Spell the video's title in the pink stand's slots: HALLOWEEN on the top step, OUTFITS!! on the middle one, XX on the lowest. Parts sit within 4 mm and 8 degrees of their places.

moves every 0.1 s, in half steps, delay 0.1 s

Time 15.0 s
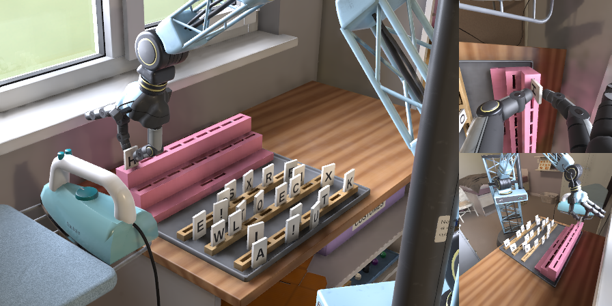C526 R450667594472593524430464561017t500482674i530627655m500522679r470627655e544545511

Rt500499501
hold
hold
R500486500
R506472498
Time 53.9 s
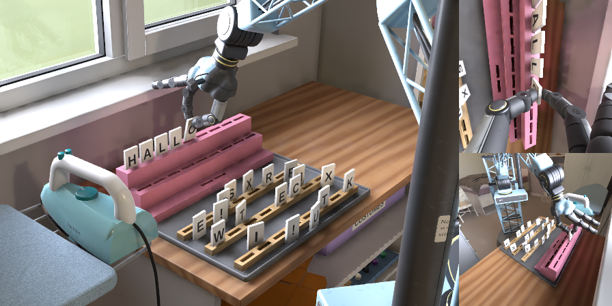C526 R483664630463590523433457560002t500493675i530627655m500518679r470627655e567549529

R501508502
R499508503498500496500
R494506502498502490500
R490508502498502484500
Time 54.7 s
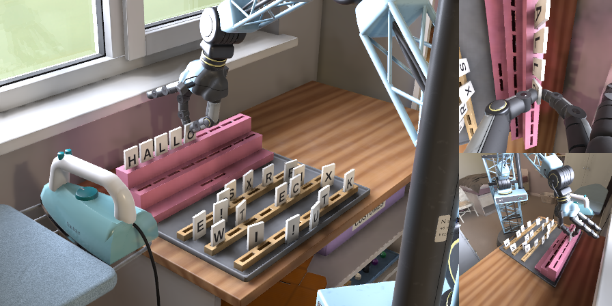C526 R481667631476595520428468562002t500493675i530627655m500518679r470627655e557553530

hold
R503500501
hold
hold
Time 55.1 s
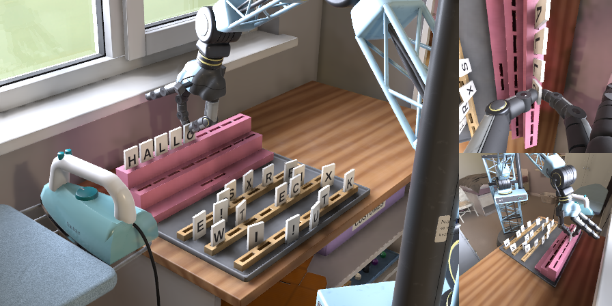C526 R481667631477595519428470562001t500493675i530627655m500518679r470627655e555555530

hold
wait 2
R500500500501500502500
hold
hold
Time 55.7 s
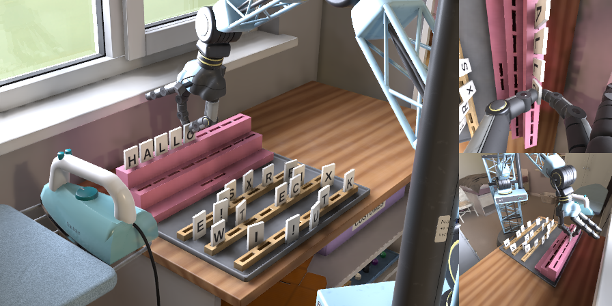C526 R481667631477595520428470562001t500493675i530627655m500518679r470627655e555554530

R500500500
hold
hold
Rt500491500m500499500
Rt500493498
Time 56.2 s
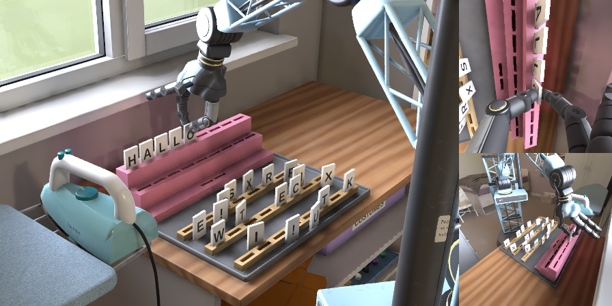C526 R481667631476595520428469562002t500493675i530627655m500518679r470627655e556554530

Rt500493498
Rt500492499m500501500
Rt500497501m500501500
Rt500500502
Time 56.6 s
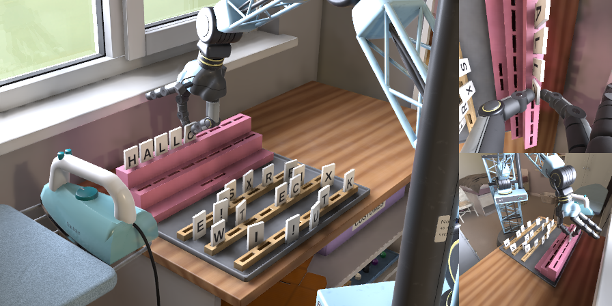C526 R481667631476595520428469562009t500485673i530627655m500517680r470627655e556554530

Rt500499502m500501499
Rt500498502m500502499
Rt500497501
Rt500497500
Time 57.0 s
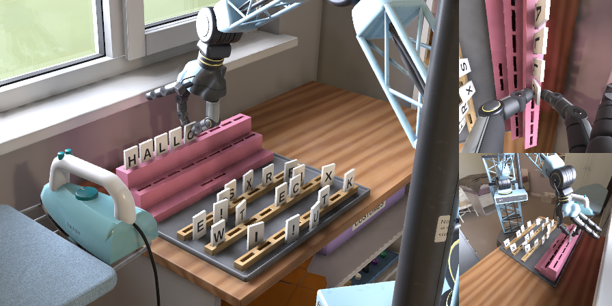C526 R481667631476595520428469562012t500483675i530627655m500518679r470627655e556554530

Rt500497500
hold
R500498500
R500484500m500501499
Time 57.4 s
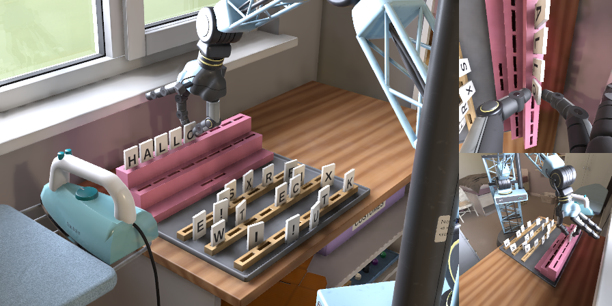C526 R481667631476595520428469562017t500480675i530627655m500520679r470627655e556554530

R502470495
R509462470
R516466439
R519480412
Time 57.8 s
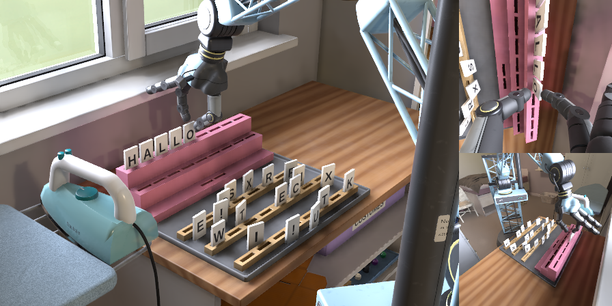C526 R482662627476595520428469562018t500479675i530627655m500520678r470627655e557551527

R522498398499500498500
R524514390
R524518390497500497500
R524520390
